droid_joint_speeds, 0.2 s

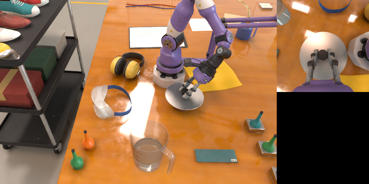R joints -61 9 135 44 53 -80, 176 59 86, 18 -55 -82, -95 -31 1, 26. Camera 874 -54 762, -71 -7 -70, -10 100 0

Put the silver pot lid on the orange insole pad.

[0.07, 0.37, 0.10, -0.37, -0.39, 0.43, 0.80]
